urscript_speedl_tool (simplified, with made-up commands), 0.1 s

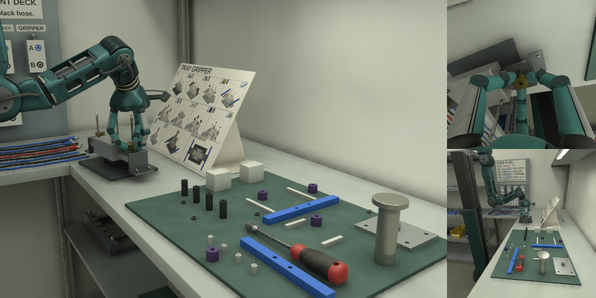R -232 276 1078, 0 100 0, -17 0 -99, 20, tips 0 -19 149, 16 9 150, -15 9 149. Base. Camera 361, 0 26 97, 100 0 0

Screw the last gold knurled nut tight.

speedl(in_tool([0.000, 0.000, 0.000, 0.00, 0.00, 0.00]), a=5)
rq_move(247)
set_thumb([0.000, -0.009, 0.011])
set_index([0.001, 0.000, 0.010])
set_middle([-0.002, 0.011, 0.010])
set_base([0.000, 0.000, 0.00])
